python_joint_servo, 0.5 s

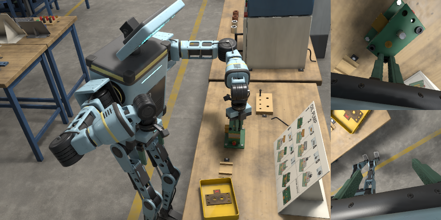R joints 119 74 -83 121 -73 108 -130, 339 -360 321, -1 0 -100, 0 -100 0, 110. L joints 100 28 -100 91 90 -79 -157, 486 130 111, -1 0 -100, 64 77 -1, 12. Torso joints 503. Base. Camera 956 -1090 1196, -48 65 -59, 85 52 -11
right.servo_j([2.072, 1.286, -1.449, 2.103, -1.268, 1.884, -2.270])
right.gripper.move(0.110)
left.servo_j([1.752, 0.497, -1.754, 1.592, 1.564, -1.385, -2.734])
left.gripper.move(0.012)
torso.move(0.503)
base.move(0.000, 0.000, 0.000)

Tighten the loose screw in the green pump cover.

right.servo_j([2.074, 1.287, -1.448, 2.104, -1.268, 1.885, -2.269])
left.servo_j([1.747, 0.498, -1.744, 1.593, 1.548, -1.389, -1.995])
left.gripper.move(0.027)
